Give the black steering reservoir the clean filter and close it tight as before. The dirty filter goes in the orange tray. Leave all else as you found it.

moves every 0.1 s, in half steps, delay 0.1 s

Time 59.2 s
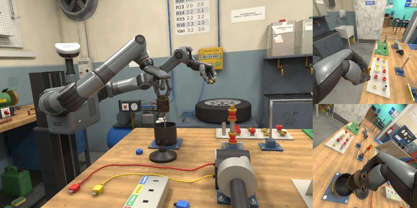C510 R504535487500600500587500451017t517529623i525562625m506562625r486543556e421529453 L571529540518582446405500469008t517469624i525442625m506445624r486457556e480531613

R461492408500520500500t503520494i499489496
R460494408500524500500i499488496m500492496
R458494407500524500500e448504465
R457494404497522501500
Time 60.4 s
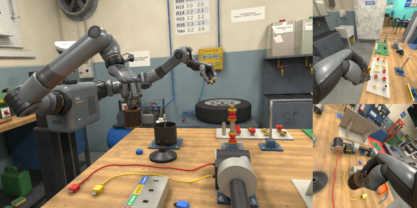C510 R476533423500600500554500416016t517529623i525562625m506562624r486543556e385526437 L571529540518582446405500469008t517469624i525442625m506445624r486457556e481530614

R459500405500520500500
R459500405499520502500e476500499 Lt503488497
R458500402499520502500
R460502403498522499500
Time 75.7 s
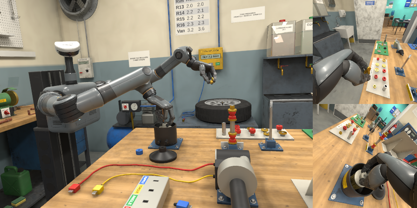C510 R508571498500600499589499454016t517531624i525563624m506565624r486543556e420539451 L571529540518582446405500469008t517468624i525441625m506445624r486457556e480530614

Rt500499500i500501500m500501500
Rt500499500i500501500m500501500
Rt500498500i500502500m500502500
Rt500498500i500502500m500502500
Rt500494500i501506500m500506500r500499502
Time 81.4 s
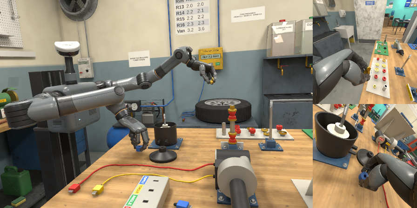C510 R479583474500600500583500444022t516528624i525565625m506566625r487540559e385537436 L571529540518582446405500469008t516468623i525441625m506445625r486457556e480530614

R500414500r500501498 Lt504488497m500502499
R500404500
R501398503
R512400511r500501499
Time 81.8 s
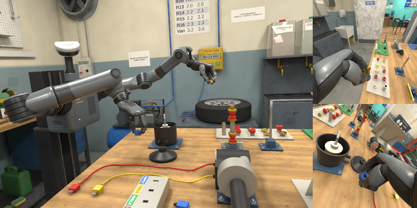C510 R479562474500600500583499444022t516528624i525565625m506566625r487541558e386531436 L571529540518582446405500469008t517468624i525441625m506445625r486457556e480530614

R528412523500498500500
R552438542500494500500r500501499
R572466557500492500500
R580486563499490502500
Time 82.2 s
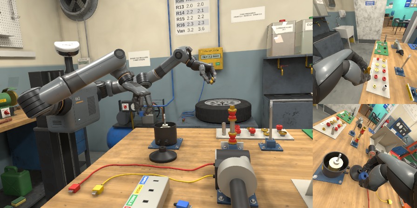C510 R489550483500600500585500447022t516528624i525565625m506566625r486543557e402529441 L571529539518582446405500469008t517468624i525441625m506445625r486457556e480530614

R579496565500490500500t502512497m500493498
R571502559499492497500t502514496i499493498
R560508551499492497500t502515496m500492497
R541514534t502516496i499492498
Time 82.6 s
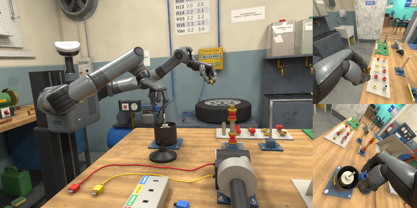C510 R506550497500600499588500453021t517528623i525565625m506566625r486543557e419529451 L571529540518582446405500469008t517468624i525441625m506445625r486457556e480530614

R523518516
R509514505t502514496i499493498m500493497
Rt501511498i500494499m500494498
hold
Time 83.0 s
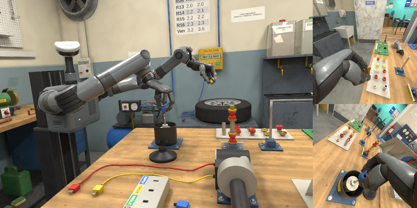C510 R508553498500600499588499453022t517527624i525565625m506566624r486543557e422530453 L571529540518582446405500469008t517468624i525441625m506445625r486457556e480530614

Rt501511497 Lt501488496
Rt501512497
R498508499e499514497
R497516501e497514496
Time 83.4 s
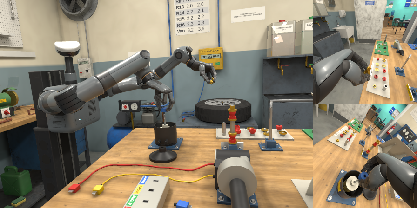C510 R508553498500600499588499453022t517527624i525565625m506566625r486543557e421531453 L571529540518582446405500469008t516468623i525441625m506445625r486457556e480530614

R497520501e496512495
R498520499e496510495
R500530500
R500540500
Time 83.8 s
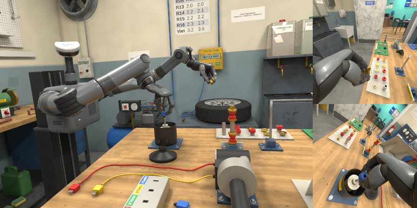C510 R508560498500600499588499453022t517527624i525565625m506566625r486543557e421534452 L571529540518582446405500469008t516468623i525441625m506445625r486457556e480530614

R499542502
R500538500
R500528500
R499518502t501509498i500496499m500495499
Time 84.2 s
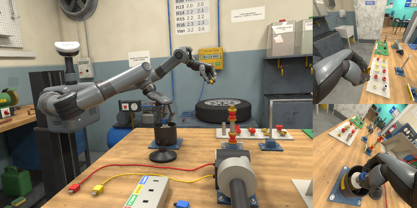C510 R508567498500600499588499453022t517527624i525565625m506566625r486543557e420537451 L571529540518582446405500469008t516468623i525441625m506445625r486457556e480530614

Rt500503500i500499500m500498500
R500500500t500499500i500501500m500501500 Lt503488497
Rt500499500i500501500
Rt500498500i500502500m500502500
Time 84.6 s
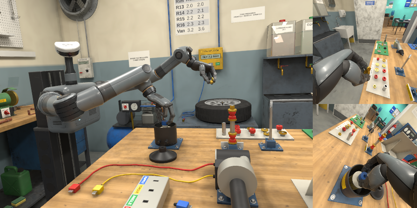C510 R508568498500600499589499453025t517525624i525567625m506567625r486543557e420538451 L571529540518582446405500469008t516468623i525441625m506445625r486457556e480530614

Rt500498500i500503500m500502500
Rt500495500i501506500m500506500r500499502
Rt500493499i501508499m500507499r500499505
Rt500495499i501506499r500499505
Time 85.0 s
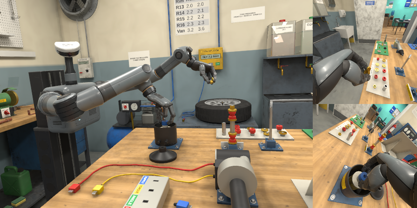C510 R508568498500600499588499453037t517520624i526574625m506574625r487541560e420537451 L571529540518582446405500469008t517468624i525441625m506445625r486457556e480530614

Ri500503500r500499506
Rt500499500m500501500r500499505
Rr500499504
hold
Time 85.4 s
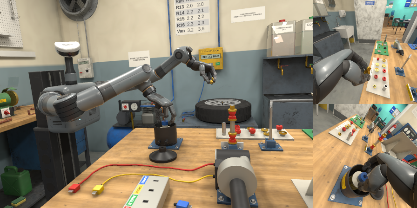C510 R508568498500600499588499453041t516518623i526576625m506575624r487540566e420537451 L571529540518582446405500469008t517468624i525441625m506445625r486457556e480530614

Rr500500501
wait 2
R498488499
R498474499
R500460500
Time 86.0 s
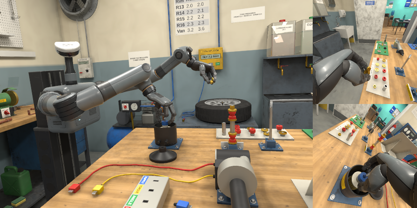C510 R508564498500600499588499453041t516518623i526576625m506575624r487540566e420536451 L571529540518582446405500469008t517468624i525441625m506445625r486457556e480530614

R500450500
R498438490
R498432474
R493450443500506500500
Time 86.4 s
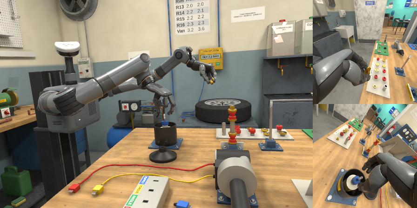C510 R508551494500600499588499453041t516518623i526576625m506575624r487540566e420531451 L571529540518582446405500469008t517468624i525441625m506445625r486457556e480530614

R489476411500510500500
R487494397500510500500
R487504397500512500500
R487522406500512500500
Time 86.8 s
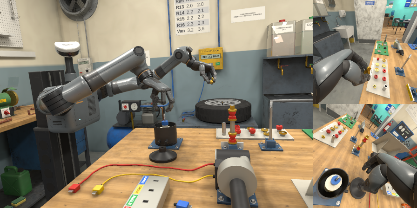C510 R505550472500600500584499445041t516518623i526576625m506575624r487540566e411530445 L571529539518582446405500469008t517468624i525441625m506445625r486457556e480530614

R490542419500510500500
R492570444e465532480
R495588470
R499588488
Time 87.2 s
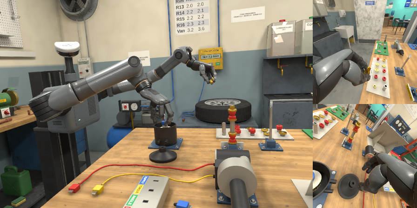C510 R503564461500600500582500443041t516518623i526576625m506575624r487540566e403536441 L571529539518582446405500469008t517468624i525441625m506445625r486457556e480530614

R501576498
R499558502
R499540502
R499520502
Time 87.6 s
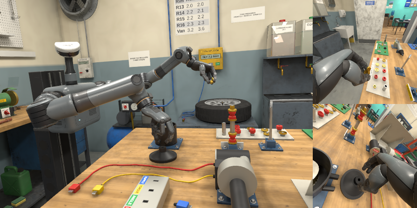C510 R504577461500600500582500443041t516518623i526576625m506575624r487540566e401540440 L571529540518582446405500469008t517468624i525441625m506445625r486457556e480530614

hold
hold
R498508499t500501500i500499500
R498518499m500499500
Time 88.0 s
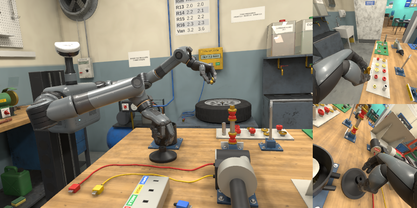C510 R504578461500600500582500443040t516518623i526575625m506575624r487540566e401541440 L571529540518582446405500469008t517468624i525441625m506445625r486457556e480530614

R498524499
R500524500t500502500i500496499m500498500
R500518500t500505500i499494499m500496500
R500512500i500495500m500496500
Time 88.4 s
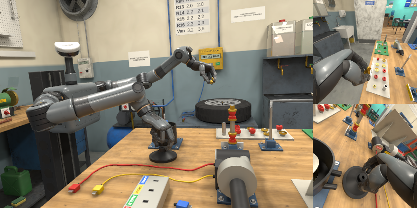C510 R503584461500600500582500443033t517521623i526570624m506572624r487540566e401542440 L571529540518582446405500469008t517468624i525441625m506445625r486457556e480530614

R500508500t500504500i500497500m500496500
Rt500504500i500496500m500496500
Rt500504500i500496500m500496500
Rt500499500i500496500m500496500
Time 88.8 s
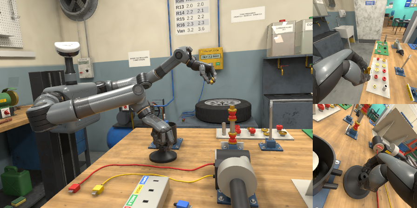C510 R504584461500600500582500443025t517525624i525566624m506567624r487540566e401543440 L571529540518582446405500469008t517468624i525441625m506445625r486457556e480530614

Ri500496500m500496500
Rt501505499i500498500m500499500
Rt502519496i500495499m500495498r500500498 Lt504488497
Rt503530490i499490496m500490495r500500497
